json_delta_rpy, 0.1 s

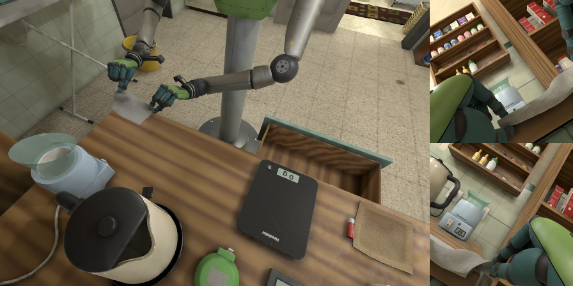R 495 -327 890, 84 11 -53, 53 3 85, 0, tips 15 39 126, 17 53 126, 6 45 63, -10 43 56, -22 42 51. L 518 -183 868, 87 -35 -35, -32 14 -94, 2, tips 15 -34 125, 16 -57 126, 6 -43 74, -10 -41 66, -21 -40 59. Camera 911 172 1388, -53 -16 -83, -33 94 2

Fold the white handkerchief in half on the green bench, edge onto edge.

{"left": {"position": {"x": 0.0, "y": -0.4, "z": 0.8}, "grip": 0.00, "thumb": {"thumb_x": -1.0, "thumb_y": -1.4, "thumb_z": 0.1}, "index": {"index_x": 0.2, "index_y": 2.4, "index_z": 0.1}}}
